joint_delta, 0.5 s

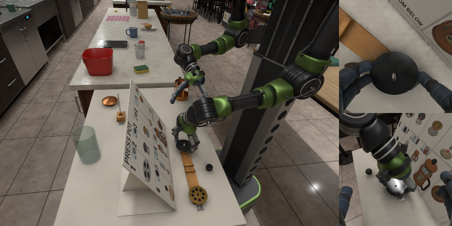R joints -5 -22 111 64 -89 24, 386 -15 189, 54 62 -57, 76 -66 0, 126, tips 0 -75 146, 12 74 147, -12 74 147. L joints -17 -2 83 37 -62 111, 439 53 28, 0 1 -100, 29 -96 -1, 65, tips 0 41 146, 12 -42 147, -12 -42 147. Torso joints 831. Base. Camera 791 506 642, -40 -68 -62, -88 48 5

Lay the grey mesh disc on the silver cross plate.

L500500498501502499512t500507500i500495500m500495500 B500500500
